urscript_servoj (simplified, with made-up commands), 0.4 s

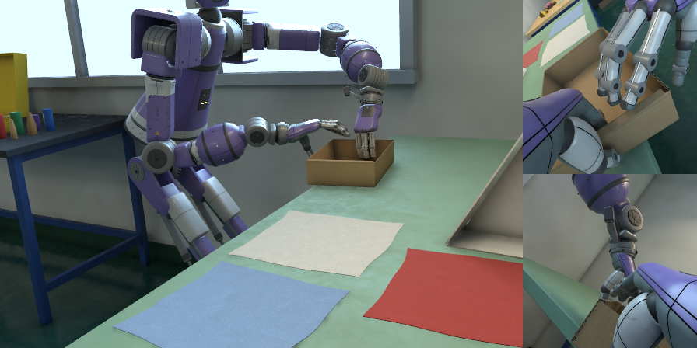R joints 15 7 -26 120 16 -26 -15, 449 36 846, 58 38 -72, 60 40 69, 96, tips 15 -12 123, 21 104 125, 4 106 125, -13 107 122. L joints 112 34 -108 81 111 -44 -46, 538 76 826, -1 11 -99, -14 98 11, 4, tips 16 -42 123, 21 -60 124, 5 -61 123, -13 -61 120. Torso joints 412. Base. Camera 1123 -1445 1228, -51 82 -27, 86 51 -8
right: servoj([0.2675, 0.1276, -0.4459, 2.0958, 0.2798, -0.4518, -0.2542])
right: rq_move(0)
right: set_thumb([0.015, -0.012, 0.123])
right: set_index([0.021, 0.104, 0.125])
right: set_middle([0.004, 0.106, 0.125])
right: set_ring([-0.013, 0.107, 0.122])
left: servoj([1.9494, 0.5871, -1.8776, 1.4195, 1.9342, -0.7719, -0.8030])
left: rq_move(246)
left: set_thumb([0.016, -0.042, 0.123])
left: set_index([0.021, -0.060, 0.124])
left: set_middle([0.005, -0.061, 0.123])
left: set_ring([-0.013, -0.061, 0.120])
set_torso([0.412])
set_base([0.000, 0.000, 0.0000])

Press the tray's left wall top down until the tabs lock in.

right: servoj([0.2733, 0.1324, -0.4501, 2.0671, 0.2864, -0.4263, -0.2558])
right: rq_move(1)
right: set_index([0.021, 0.105, 0.124])
left: servoj([1.9311, 0.5770, -1.8817, 1.3973, 1.9350, -0.7694, -0.8163])
left: rq_move(255)
left: set_thumb([0.020, -0.071, 0.107])
left: set_index([0.020, -0.043, 0.117])
left: set_middle([0.005, -0.055, 0.121])
left: set_ring([-0.013, -0.059, 0.120])
set_base([0.000, 0.000, 0.0001])
